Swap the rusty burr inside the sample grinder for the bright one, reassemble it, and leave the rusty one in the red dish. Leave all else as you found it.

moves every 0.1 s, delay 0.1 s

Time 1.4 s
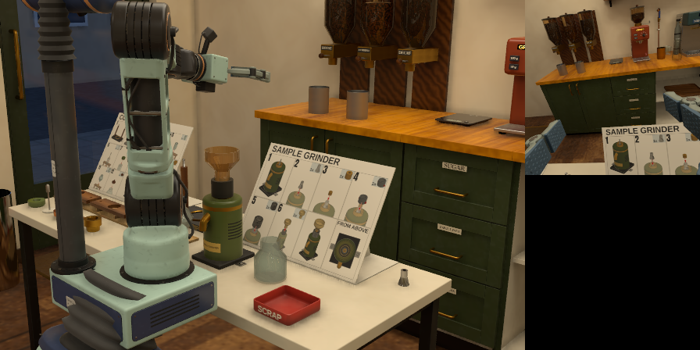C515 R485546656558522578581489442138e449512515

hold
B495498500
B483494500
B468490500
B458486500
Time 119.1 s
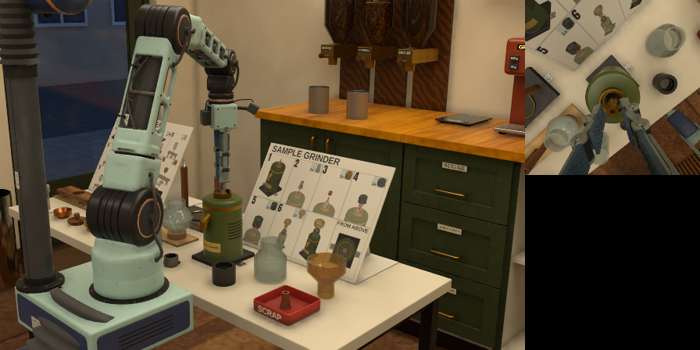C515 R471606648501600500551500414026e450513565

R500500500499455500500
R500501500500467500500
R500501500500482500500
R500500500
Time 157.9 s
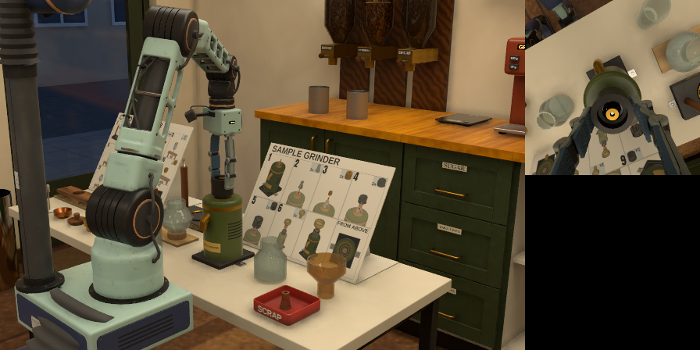C515 R471609648500600500459500591057e453514566

R502501500500551500500
R501501500500551499500
R501501500499551499500
R501501499499551500500
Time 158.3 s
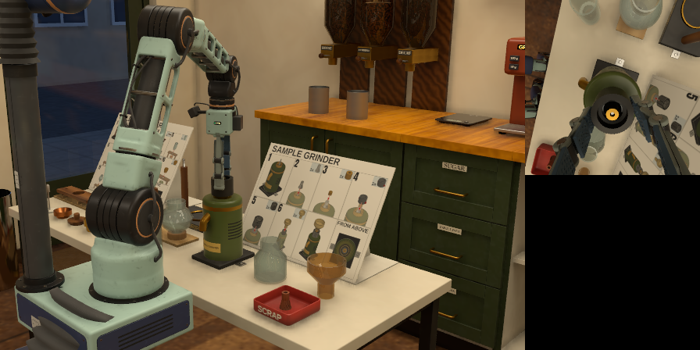C515 R471610648500600500535500594057e450513567

R501501499499552500500
R501501499499551500500
R501501499499551500500
R500501500499550500500
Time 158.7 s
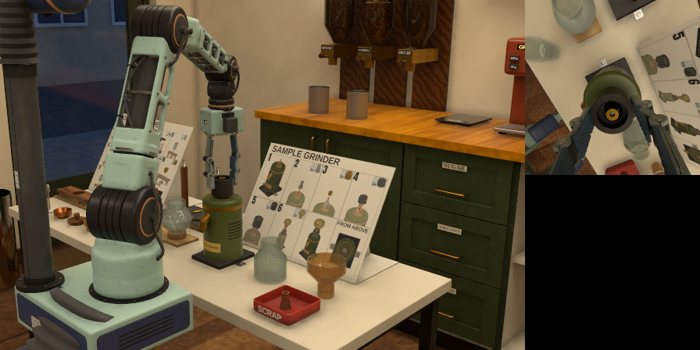C515 R471610648500600501591500543057e447513568

R500501500499542500500
R500501500499532500510
R501501500500518500500
hold
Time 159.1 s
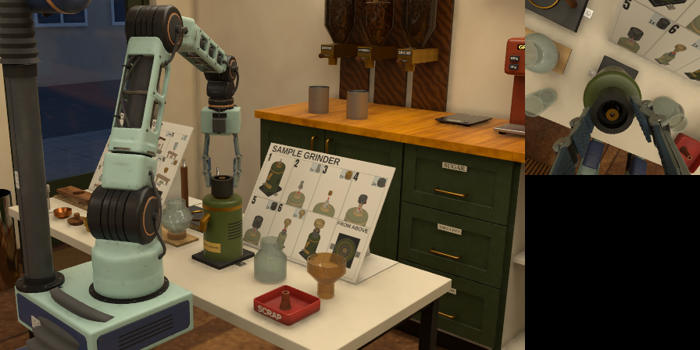C515 R471610648500600500599500487060e445513568

hold
R499499500499498501500
R499500500500487500500
R500500500500474500500
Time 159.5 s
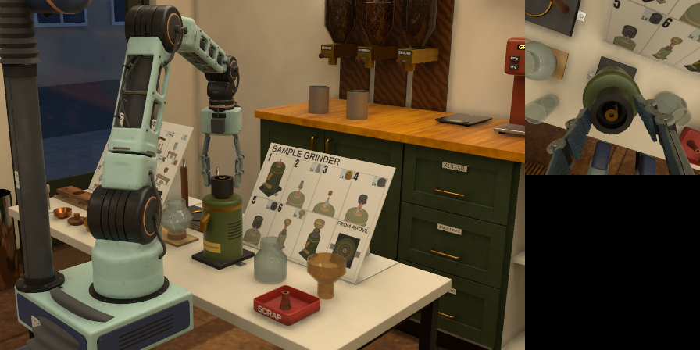C515 R471610648500600500599500488067e445513568

R500500500500461500500
R500500500500451500500
R500500500500448500500
R500500500500447500500
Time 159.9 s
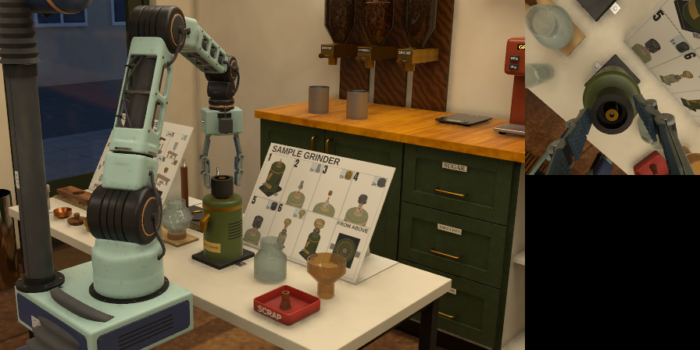C515 R471610648500600500587500549067e447513568

R500500500500446500500
R500500500500446501500
R500500500500446501500
R500501500500446500500e510501497
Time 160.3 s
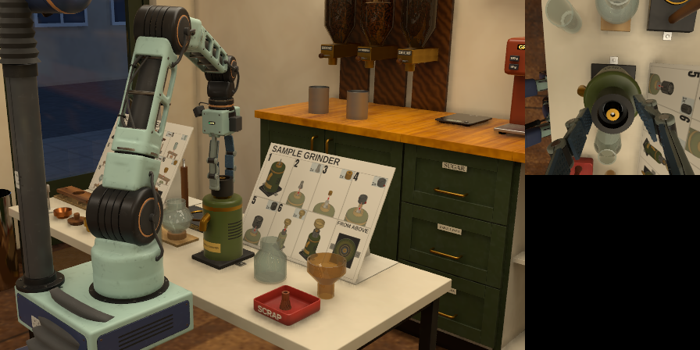C515 R471610648500600500524500597067e450514567

R500500500501446500500
R501500500500446500500
R500500500500446500500
R499500501500447500500
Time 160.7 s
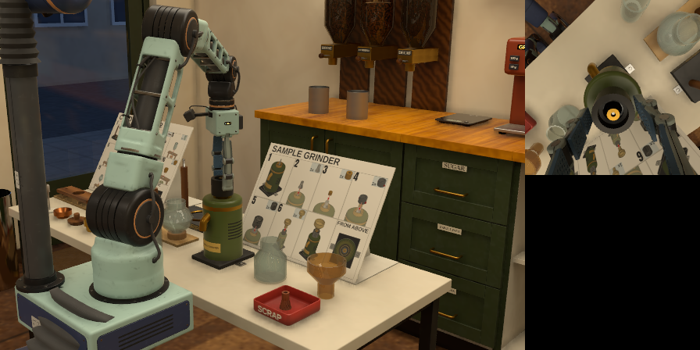C515 R471610648500600500445500583067e454514566

R500500500500447500500
R500500500500446500500
R500500500500447500500
R500500500500446500500
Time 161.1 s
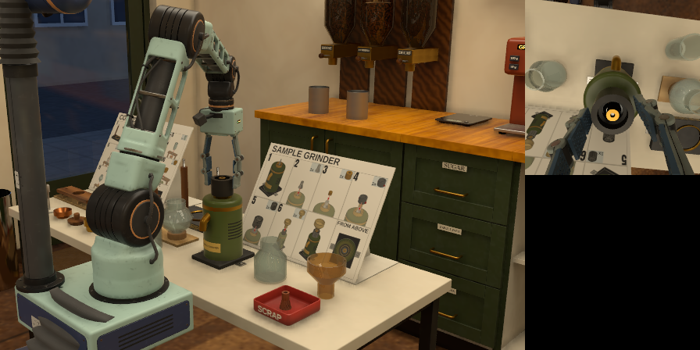C515 R471610648500600500401500517067e457515565

R500500500500446501500
R501500500500446500500
R500500500500446500500e513504498
R500500500500448500500
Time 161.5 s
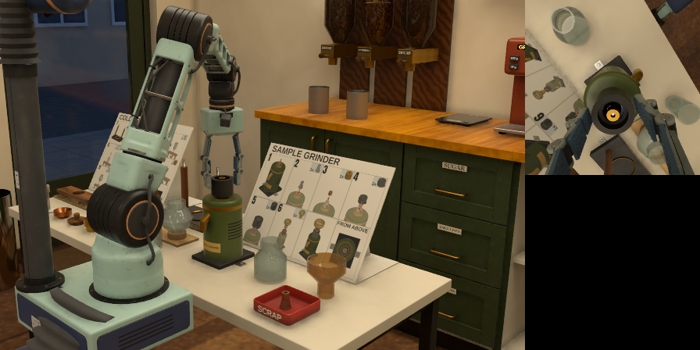C515 R471610648500600500421500439067e462516564

R501500500500457500500
R500500500500468500500
R500501500500483500500
R500501500500495500500
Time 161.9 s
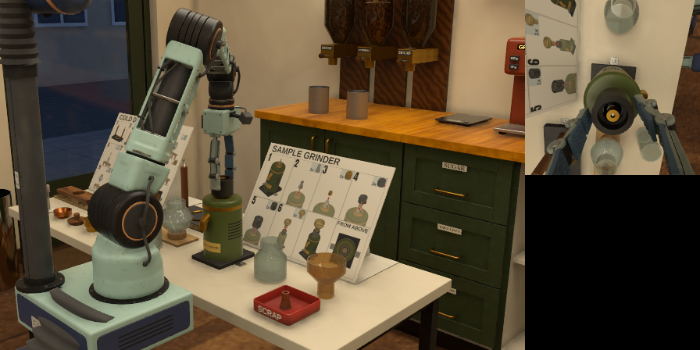C515 R471610648500600500468500405067e465517564

hold
R500500500500500500482
hold
hold
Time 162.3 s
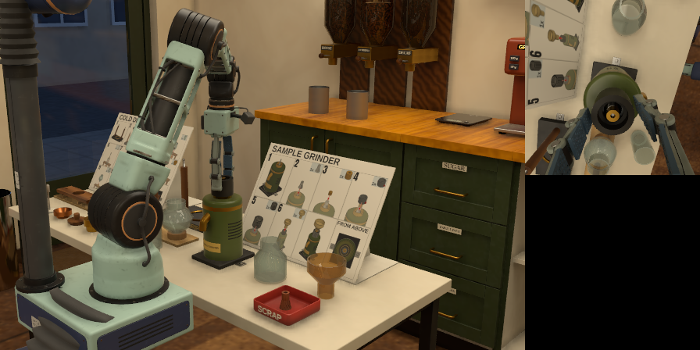C515 R471610648500600500470500405062e465517564

hold
hold
hold
hold
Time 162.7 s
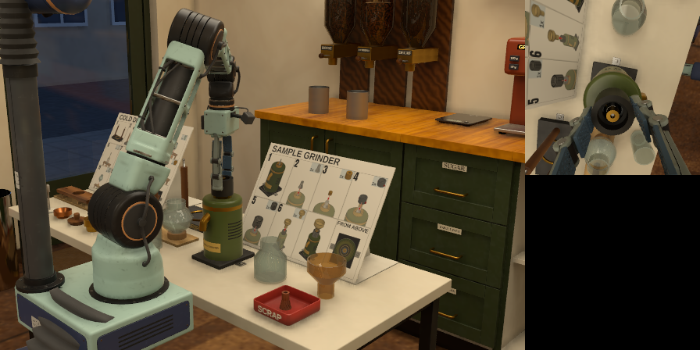C515 R471610648500600500470500405056e465517564

hold
R500500501500513500500
R500500501500528500500
R500500501500540500500
R500500501500549500500
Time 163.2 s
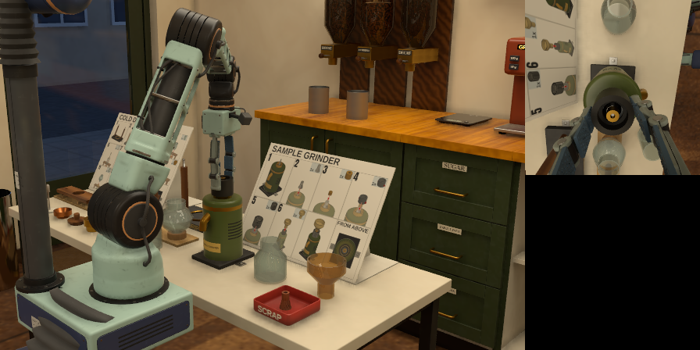C515 R471610648500600500444500417056e463516564

R500500501500553500500
R500500501500555500500
R500500501500554500500
R501500501500555500500
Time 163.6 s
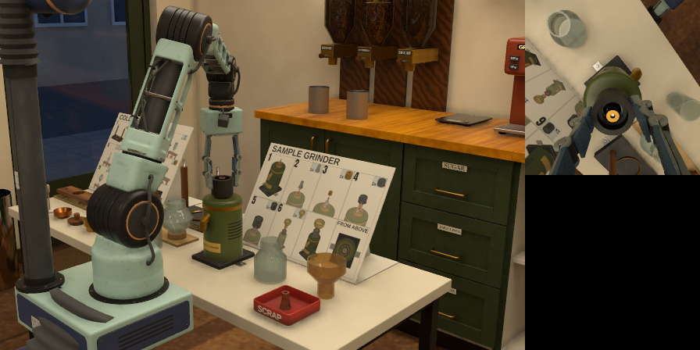C515 R471610648500600500402500481056e458515565

R501500501500555500500
R501500501500555500500
R501500501500555500500
R501500501499555500500
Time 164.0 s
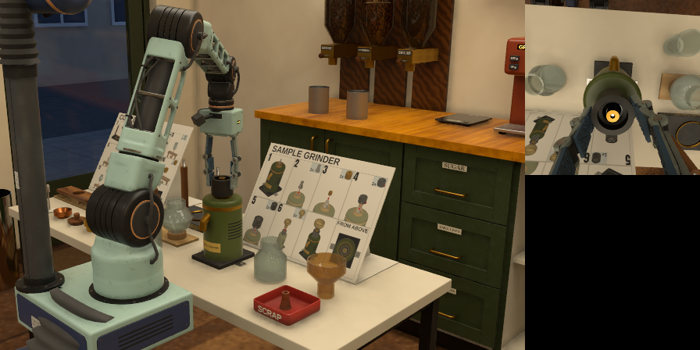C515 R471610648500600500420500560056e454514566

R501500501499554500500
R502500501500554500500
R502500501499554499500
R502500501499555499500
